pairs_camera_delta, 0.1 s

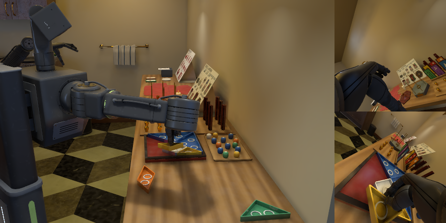R 15 132 1288, 1 95 31, 13 -31 94, 0, tips 12 34 103, 19 43 106, 5 44 105, -8 36 46, -19 35 42. L -510 -285 1562, 57 63 53, -67 73 -15, 81, tips 13 10 103, 18 -89 104, 3 -90 105, -11 -90 102, -24 -88 86. Base. Camera 606, 0 -95 -31

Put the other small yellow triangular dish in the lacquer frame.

R: position x=-10 y=-8 z=+23 rotation rx=+0.3 ry=-21.9 rz=-7.0 thumb thumb_x=+7 thumb_y=+28 thumb_z=-16 index index_x=-5 index_y=-17 index_z=-8 middle middle_x=-2 middle_y=-17 middle_z=-12 ring ring_x=+0 ring_y=-1 ring_z=+1 little little_x=+0 little_y=+0 little_z=+0 | L: position x=+0 y=+0 z=+0
